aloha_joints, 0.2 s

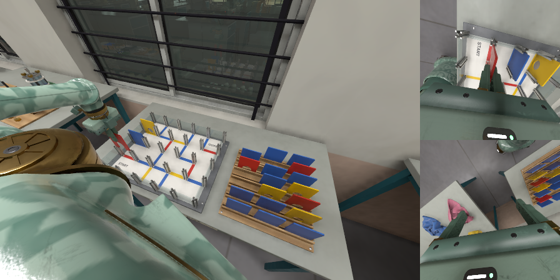R joints 115 -20 68 96 3 154 30, 403 -412 461, 0 0 -100, 0 100 0, 110. L joints 89 121 -101 105 114 -84 -62, 187 628 149, 0 0 -100, 94 33 0, 3. Torso joints 325. Base. Head 41 48. Camera 131 52 592, 51 44 -74, 65 -76 0
[1.545, 2.104, -1.762, 1.831, 1.990, -1.470, -1.089, 0.03, 2.003, -0.350, 1.179, 1.684, 0.052, 2.693, 0.523, 1.00, 0.325, 0.000, 0.000, 0.000, 0.708, 0.831]

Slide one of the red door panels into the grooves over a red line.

[1.557, 2.076, -1.852, 1.808, 1.931, -1.371, -1.118, 0.00, 2.003, -0.350, 1.179, 1.685, 0.053, 2.693, 0.523, 1.00, 0.325, 0.000, 0.000, 0.000, 0.707, 0.831]
